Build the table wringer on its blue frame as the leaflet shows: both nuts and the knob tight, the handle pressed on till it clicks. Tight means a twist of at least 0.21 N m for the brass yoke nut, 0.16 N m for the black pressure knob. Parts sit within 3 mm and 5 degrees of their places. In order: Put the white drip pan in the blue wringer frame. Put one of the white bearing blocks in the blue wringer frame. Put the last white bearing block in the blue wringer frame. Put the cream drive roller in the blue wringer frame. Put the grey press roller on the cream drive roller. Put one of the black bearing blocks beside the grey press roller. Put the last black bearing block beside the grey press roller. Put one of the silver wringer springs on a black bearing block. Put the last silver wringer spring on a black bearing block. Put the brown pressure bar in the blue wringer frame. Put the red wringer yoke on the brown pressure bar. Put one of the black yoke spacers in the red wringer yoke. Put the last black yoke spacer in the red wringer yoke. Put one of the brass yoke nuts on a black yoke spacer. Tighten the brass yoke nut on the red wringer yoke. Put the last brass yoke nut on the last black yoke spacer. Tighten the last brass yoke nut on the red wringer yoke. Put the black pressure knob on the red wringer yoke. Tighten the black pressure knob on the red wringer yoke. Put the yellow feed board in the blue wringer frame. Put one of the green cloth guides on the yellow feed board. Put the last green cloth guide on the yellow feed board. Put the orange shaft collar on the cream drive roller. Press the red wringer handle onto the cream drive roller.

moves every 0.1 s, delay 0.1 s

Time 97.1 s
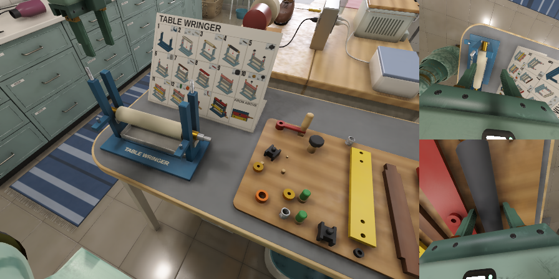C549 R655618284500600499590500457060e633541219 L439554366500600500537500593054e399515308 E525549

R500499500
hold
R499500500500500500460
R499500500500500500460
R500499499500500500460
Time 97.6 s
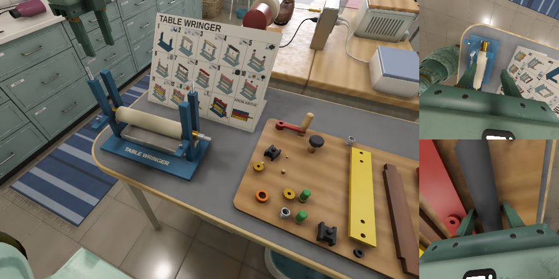C549 R655618284500600499590499457044e632541219 L439554366500600500537500593054e399515308 E525549

R499499500500500500490
R499499500500500500490
R499499500500500500490
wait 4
R500484500
R497470500500502500500e501482495
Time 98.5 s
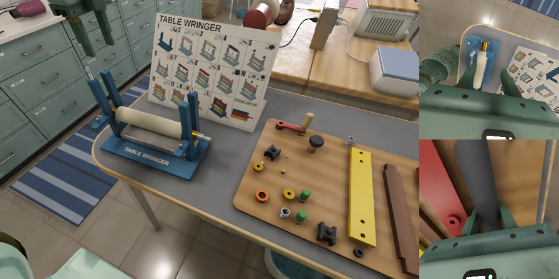C549 R655618284500600499590499457044e632540218 L439554366500600500537500593054e399515308 E525549

R484461501500507500500
R470458503500512500500
R460463505500514500500
R454470505500515500500
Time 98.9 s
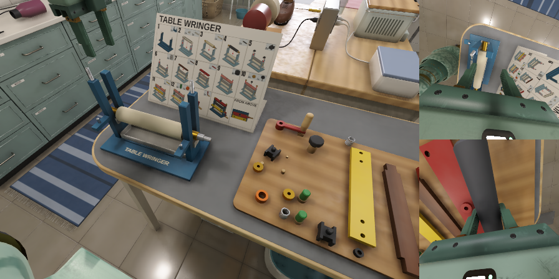C549 R646602285500600499584499445044e633532215 L439554367500600500537500593054e399515309 E525549

R451474505500515500500
R451474505500514500500
R450474505500514500500
R450475505500515500500
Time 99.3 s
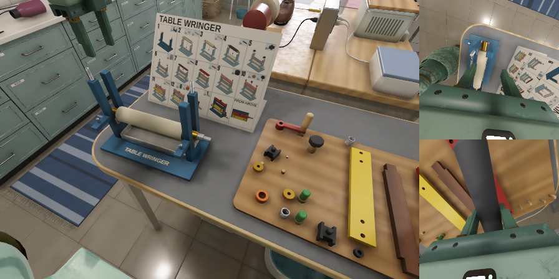C549 R625592287501600499569499428044e632528216 L439554367500600500537500593054e399515308 E525549

R450475505501515501500
R450474505501514501500
R451474505500514500500
R451474505500514500500
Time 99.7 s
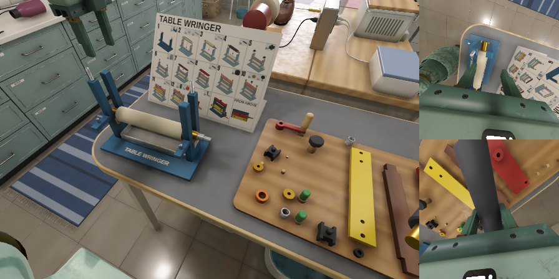C549 R603582289500600499550499414044e630525223 L439554367500600500537500593054e399515308 E525549

R451475505500514500500e488486525
R450475505500515500500e486486527
R450474505501515500500e484488528
R451475505501514500500e482488528
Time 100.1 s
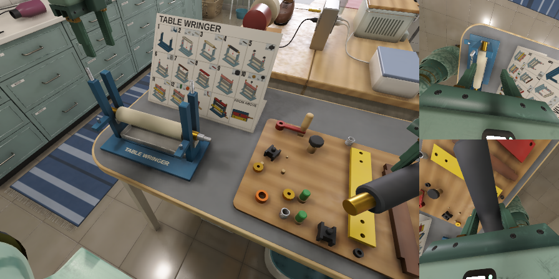C549 R582572291501600499529499404044e624519235 L439554366500600500537500593054e399515308 E525549

R450474504500514501500e478487530
R450474504500515501500e476487529
R451475505501515500500e472486529
R452475505501514500500e471486527
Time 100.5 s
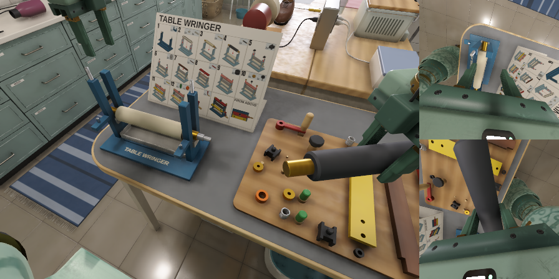C549 R560562293500600499506499400044e613513248 L439554366500600500537500593054e399515308 E525549

R456478504500512501500e471488524
R463481503500510501500e475489518
R479488501501506500500
R493494500
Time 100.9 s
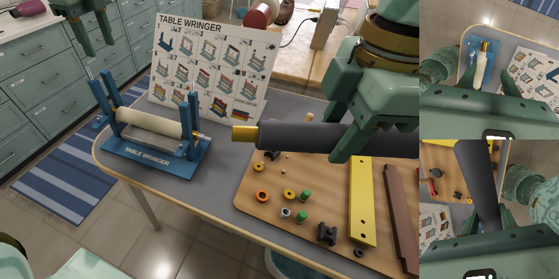C549 R543554295500600499489499401044e603509256 L439554366500600500537500593054e399515308 E525549

hold
R500497499500500501500
hold
B500505498
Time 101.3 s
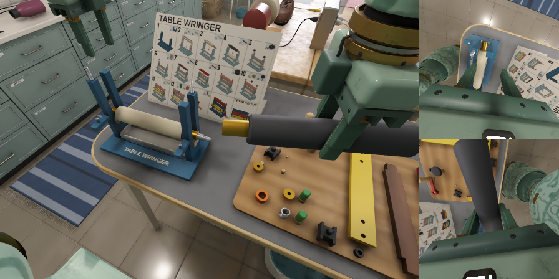C549 R543554295500600500488500401044e603509256 L439554366500600500537500593054e399515308 E525549

B500514495
B501524492
B501533489
B501539486
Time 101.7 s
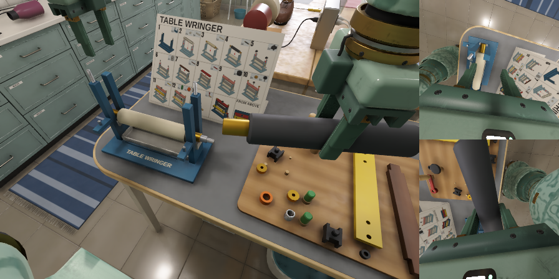C549 R543554295500600500488500401044e601509257 L439554366500600500537500593054e397515310 E525549

B501545484
B501549483
B502550483
B502549483
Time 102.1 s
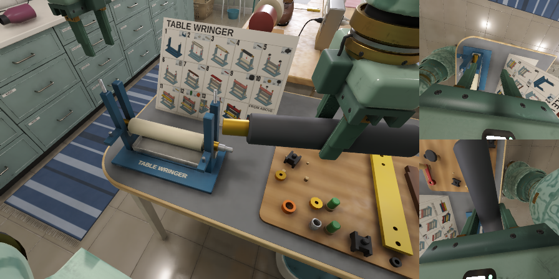C549 R543554295500600500488500401044e601509257 L439554366500600500537500593054e397515310 E525549

B501547483
B501543485
B501536488
B501527491
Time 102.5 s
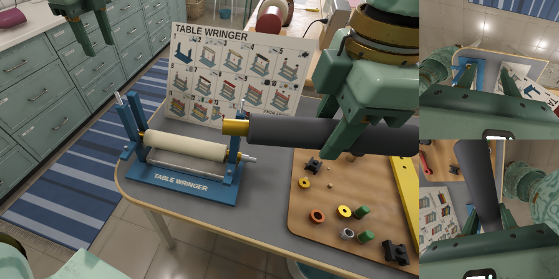C549 R543554295500600500488500401044e602509256 L439554366500600500537500593054e398515309 E525549

B500518494
B500509497
B500506498
B499511496
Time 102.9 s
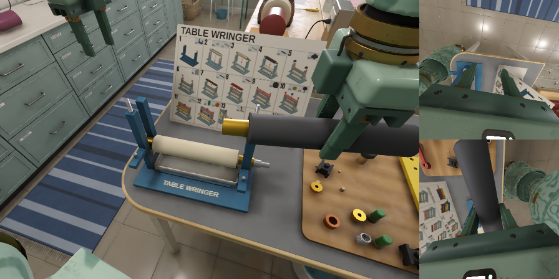C549 R543554295500600500488500401044e603509256 L439554366500600500537500593054e399515309 E525549

L499500500 B498519493
B497527491
B496534489
B495539486
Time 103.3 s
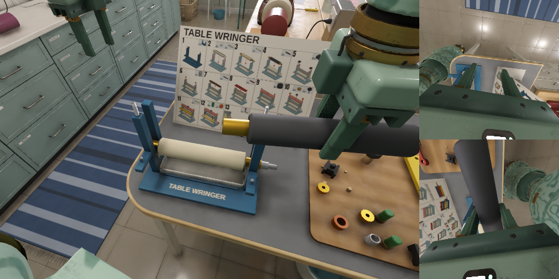C549 R543554295500600500488500401044e601509256 L439554366500600500537500593054e397515309 E525549

B495544485
B495547484
B496547484
B496546484
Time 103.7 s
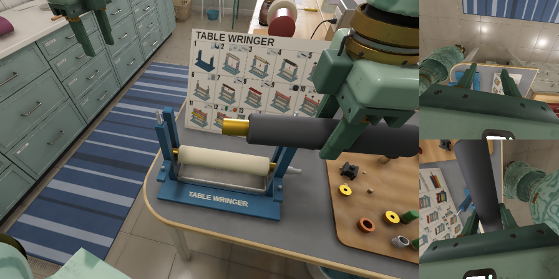C549 R543554295500600500488500401044e601509256 L439554366500600500537500593054e397515310 E525549

B495543485
B496538487
B497532489
B497525492
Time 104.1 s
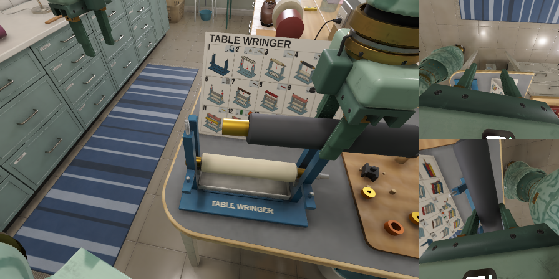C549 R543554295500600500488500401044e602509256 L439554366500600500537500593054e398515309 E525549

B498516495
B499508497
hold
hold
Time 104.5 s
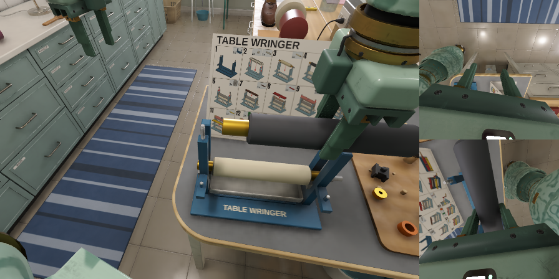C549 R543554295500600500488500401044e603509256 L439554366500600500537500593054e399515308 E525549

hold
hold
R495499499
R491500499
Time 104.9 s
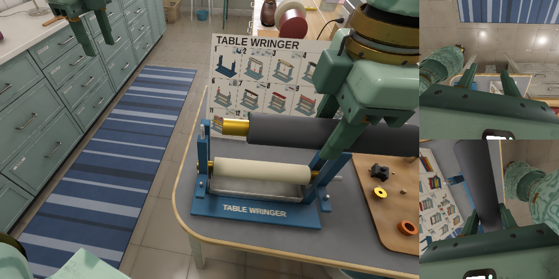C549 R542554295500600500488500401044e603509257 L439554366500600500537500593054e399515308 E525549

R493499499
hold
R500498499
hold
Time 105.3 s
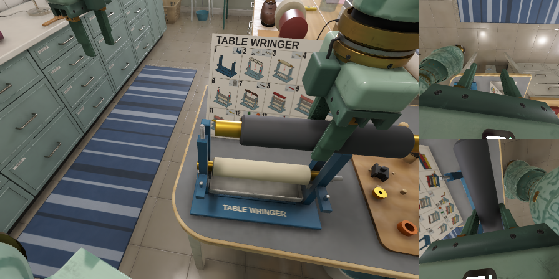C549 R540555295500600500488500401044e602509258 L439554366500600500537500593054e399515308 E525549

hold
hold
hold
R497498504
R492499512
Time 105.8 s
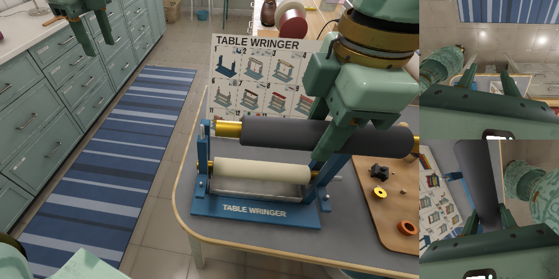C549 R540555296500600500488500401044e601510258 L439554366500600500537500593054e399515308 E525549

R488500519
R486501523
R486502523501500500500
R487503522
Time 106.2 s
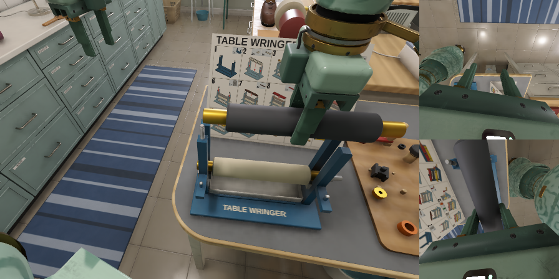C549 R534556305500600499488499401044e593510264 L439554366500600500537500593054e399515308 E525549

R490505517
R494508509
R498509503
R500506500
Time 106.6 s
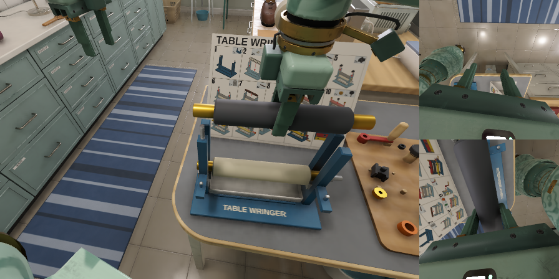C549 R531561311500600500488500401044e589512267 L439554366500600500537500593054e399515308 E525549

R500506500
R500513499
R500517499
R500515499
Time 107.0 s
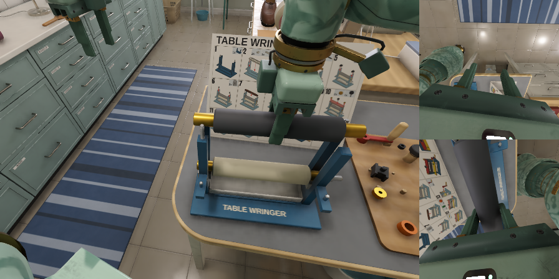C549 R531567311500600500488500401044e590516268 L439554366500600500537500593054e399515308 E525549

R500512498
R500511499
R500513499
R500518499
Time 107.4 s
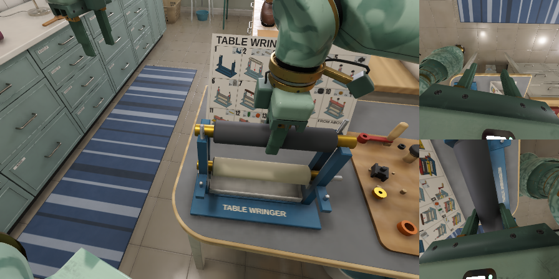C549 R531574311500600500488500401044e590521269 L439554366500600500537500593054e399515308 E525549

R500521499
R500523498
R499521498
R499516499
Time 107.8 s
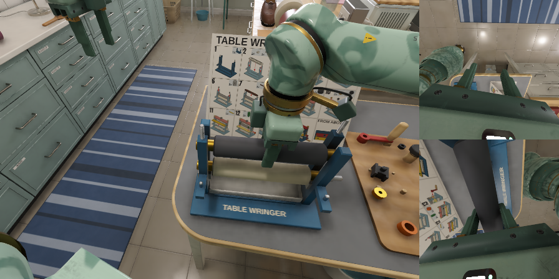C549 R531585311500600500488500401044e591527270 L439554366500600500537500593054e399515308 E525549

R500511499
R500507498
R499505498
R499503499
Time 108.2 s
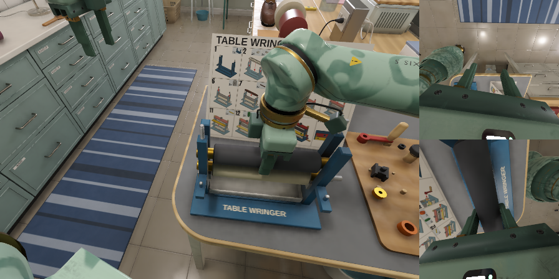C549 R531590311500600500488500401044e591530270 L439554366500600500537500593054e399515308 E525549

R500500499
R500499498
hold
hold
R500497499500500500500
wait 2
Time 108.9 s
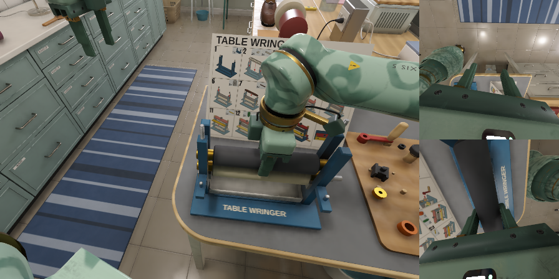C549 R531590311499600500488500401044e591531270 L439554366500600500537500593054e399515308 E525549

hold
R500499499500500500514
hold
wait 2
R500495500
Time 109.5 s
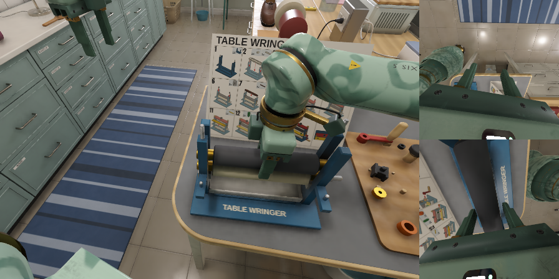C549 R531590311499600500488500401058e591531270 L439554366500600500537500593054e399515308 E525549

R500481499500499499500
R500467499500497499500
R500455499500493500500
R501449500500489500500
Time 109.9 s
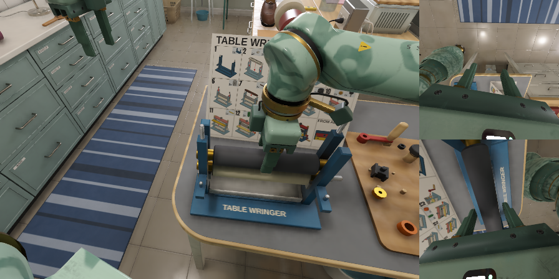C549 R531580311500600500492500400058e591522269 L439554366500600500537500593054e399515308 E525549

R503447501500488500500
R508448501500487500500
R517451502500487500500
R528462504500487500500
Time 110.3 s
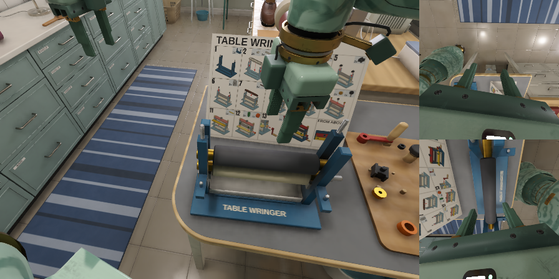C549 R534557311499600500512500401058e590507264 L439554366500600500537500593054e399515308 E525549

R541481505500487499500
R548500506499487499500
R548516506499488500500
R546525506500488500500
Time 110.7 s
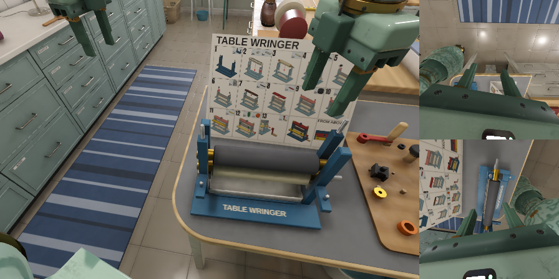C549 R552551314500600499531500405058e599506258 L439554366500600500537500593054e399515308 E525549

R544529505500487499500
R542531504500487499500
R542532505501487500500
R542532505501487500500
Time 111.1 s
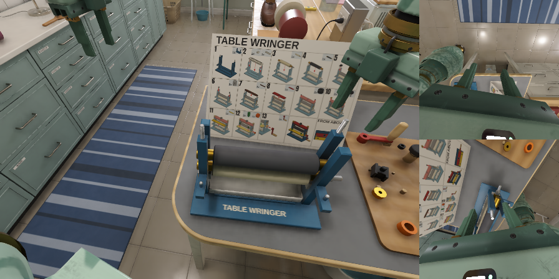C549 R572564317500600499549499413058e609514253 L439554366500600500537500593054e399515308 E525549

R542531504500487499500
R542531505500487499500
R542532505500487500500
R542532505500488500500
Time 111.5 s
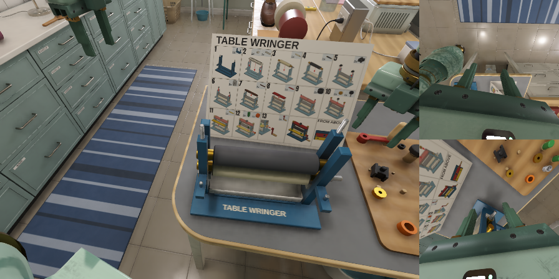C549 R591579319500600499566500425058e614522251 L439554366500600500537500593054e399515308 E525549

R541532505501488500500
R539532505501487500500
R536532504500488499500
R529531503500490499500
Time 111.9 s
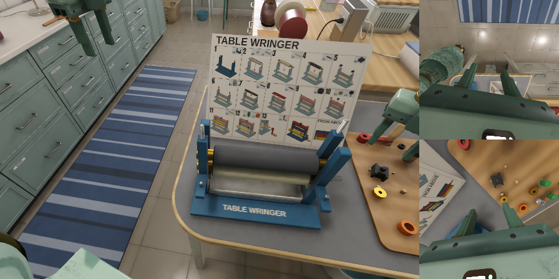C549 R609594322499600499579500439058e616530251 L439554366500600500537500593054e399515308 E525549

R518528502501492500500
R508520501501494500500
R503509500
R500501500
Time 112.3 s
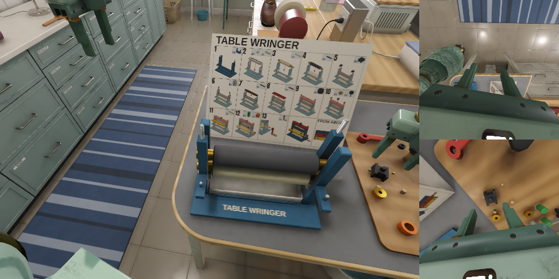C549 R616604322500600499586500449058e616536252 L439554366500600500537500593054e399515308 E525549

hold
hold
hold
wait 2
R501504500500500500476
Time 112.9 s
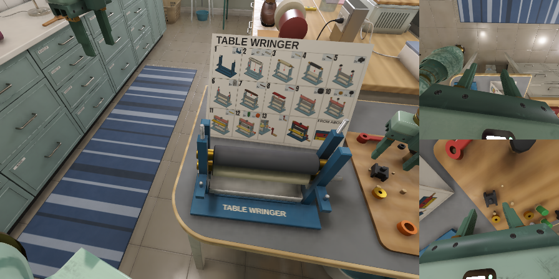C549 R616604323500600500586500448058e616536252 L439554366500600500537500593054e399515308 E525549

R503510500
R503515500
R503516500501501500500
R501515499
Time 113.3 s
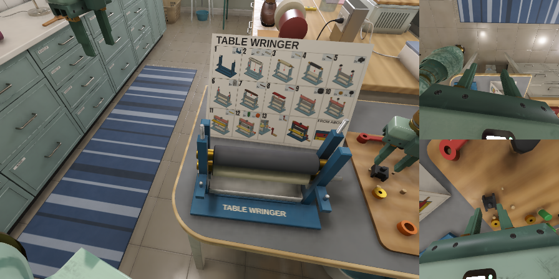C549 R617611323500600500585500448034e615539252 L439554366500600500537500593054e399515308 E525549

R501511499
R500506499
hold
hold
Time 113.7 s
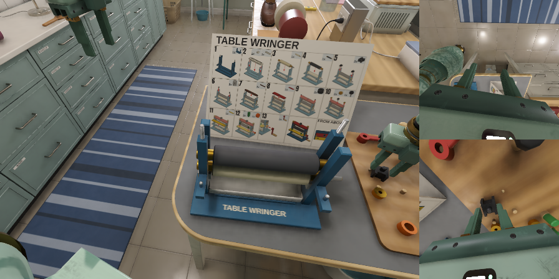C549 R618614323500600500585500448034e615541252 L439554366500600500537500593054e399515308 E525549

hold
R500499500500500499466
hold
hold
hold
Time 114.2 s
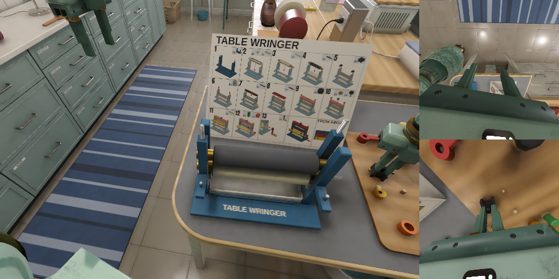C549 R618614323501600500585499448011e615541252 L439554366500600500537500593054e399515308 E525549

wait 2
R500485500500499500500
R500469500
R499458499500498500500
R498452499500496500500
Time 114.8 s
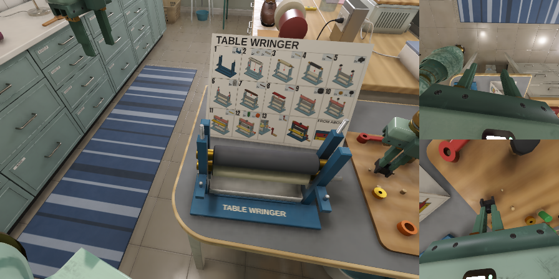C549 R617605323501600500586499449011e616534251 L439554366500600500537500593054e399515308 E525549

R497448499500496500500
R495448499499496500500
R490449499499496500500
R486450500500496500500
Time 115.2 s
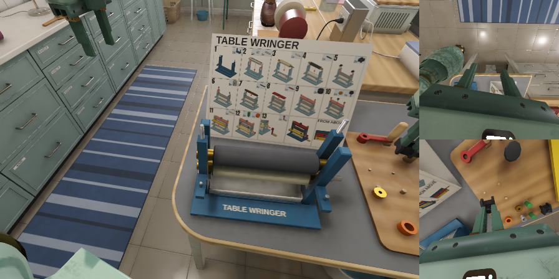C549 R616582323501600501589499454011e615522250 L439554366500600500537500593054e399515308 E525549

R480452499500496500500
R475455498499497501500
R469459498499497501500
R463464498500496500500
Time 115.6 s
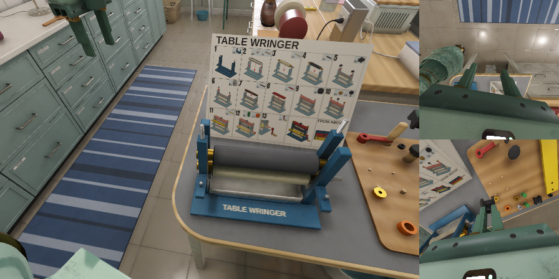C549 R606561322501600500591500459011e611511250 L439554366500600500537500593054e399515308 E525549

R458470497500496500500
R455475497500496500500
R452482497500496500500
R449488497500496501500
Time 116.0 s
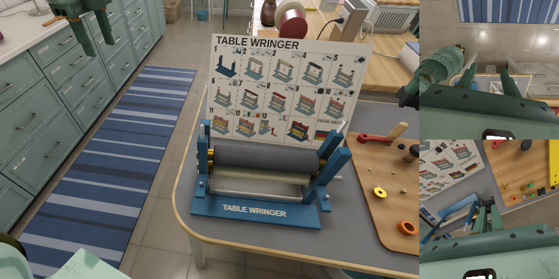C549 R587549321501600501594499465011e604503252 L439554366500600500537500593054e399515308 E525549

R448493496500496501500
R448496496500496501500
R449498497500496501500
R448500497500496500500
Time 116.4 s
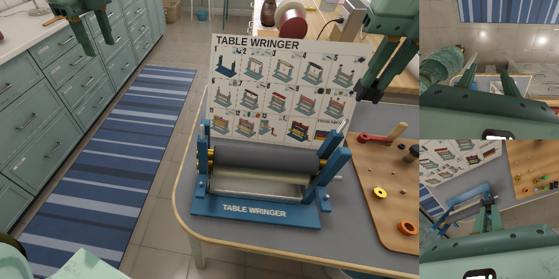C549 R564547319501600500596499471011e596501257 L439554366500600500537500593054e399515308 E525549

R448501496500496500500
R448501496500496501500
R448501496500496501500
R448501496500496501500
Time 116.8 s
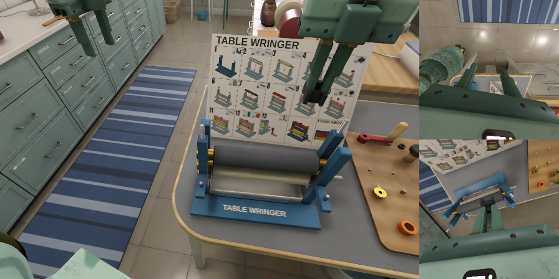C549 R540547318501600500597499477011e584501263 L439554366500600500537500593054e399515308 E525549

R448500497500496501500
R449501497500496500500
R448502496501496500500
R449504496501497501500
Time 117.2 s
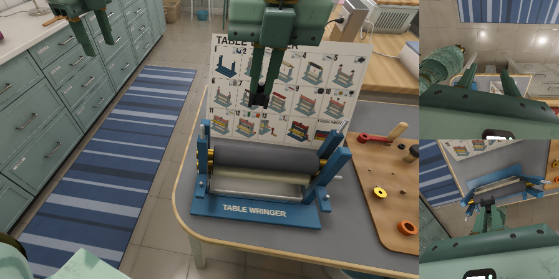C549 R517548317501600500599499483011e567501268 L439554366500600500537500593054e399515308 E525549

R457511497500497501500
R467519498500496501500
R482523499
R494522499
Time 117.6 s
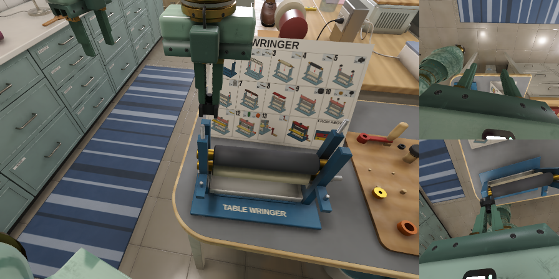C549 R500554315500600499599500488011e557506272 L439554366500600500537500593054e399515308 E525549

R500513499
hold
hold
hold
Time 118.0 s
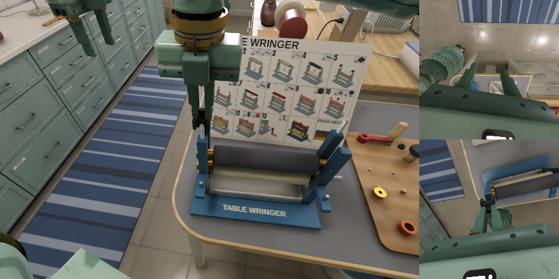C549 R499559315500600500599500488011e558508273 L439554366500600500537500593054e399515308 E525549

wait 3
R500500499
R501501497
R501502497
R501502497500499499500
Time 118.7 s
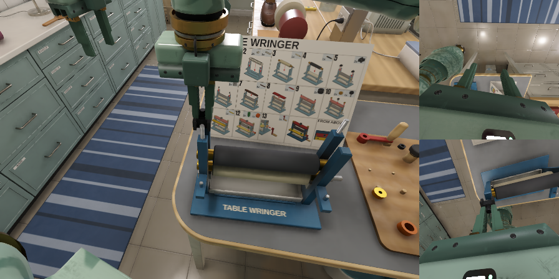C549 R500560315500600500599500488011e558508273 L439554366500600500537500593054e399515308 E525549

R501502497
R500503498
R500505499
R501505499
